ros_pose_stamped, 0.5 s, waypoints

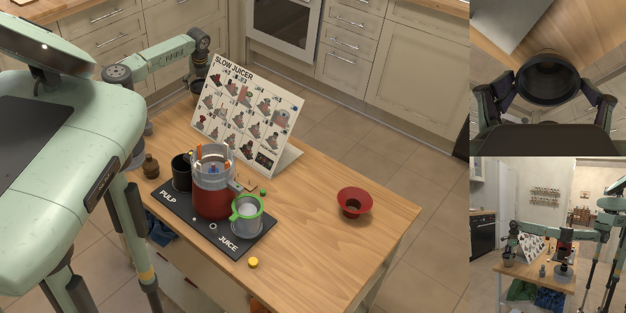R 934 -35 80, 17 5 -98, -30 95 0, 110. Base. Camera -441 -549 1100, 69 19 -70, 26 -97 -1
pose: {position: {x: 0.9339, y: -0.0351, z: 0.0799}, orientation: {x: -0.154, y: 0.984, z: 0.013, w: 0.087}}
gripper: {position: 0.1099}
base: {forward: 0.0000, left: 0.0000, turn_left: 0.000}

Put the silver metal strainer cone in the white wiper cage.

pose: {position: {x: 0.9339, y: -0.0353, z: 0.0801}, orientation: {x: -0.150, y: 0.985, z: 0.013, w: 0.083}}
gripper: {position: 0.0927}
base: {forward: 0.0000, left: 0.0002, turn_left: 0.000}
